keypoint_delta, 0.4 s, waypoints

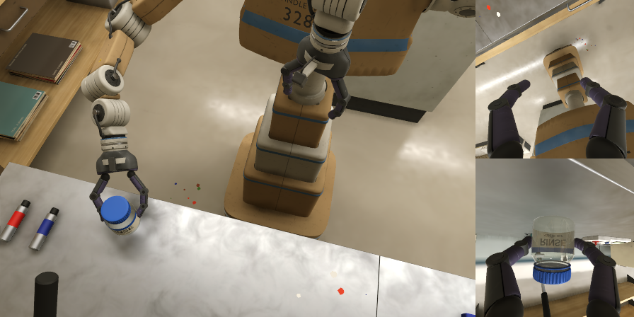R -263 772 293, 11 53 -84, 99 0 13, 63, tips 0 -43 146, 0 37 146. L 148 529 435, 1 100 0, -81 0 59, 84, tips 0 51 146, 0 -50 147. Camera 1731, 1 87 50, 100 -1 0

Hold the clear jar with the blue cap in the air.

R562470506553500498519500518t500537489i500451479 L505525475508500516492500484t500500500i500499500
